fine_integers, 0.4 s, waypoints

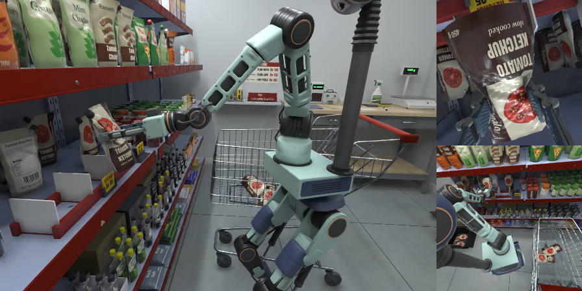R 676 2 1105, 92 -32 -22, 33 95 0, 56. Base. Camera 546 798 1317, -24 -92 -32, -97 25 2
67568,224,110500,2945,17713,-2422,5623,0,0,0

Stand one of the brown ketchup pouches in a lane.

67568,224,110800,2953,17688,-2426,5325,0,0,0
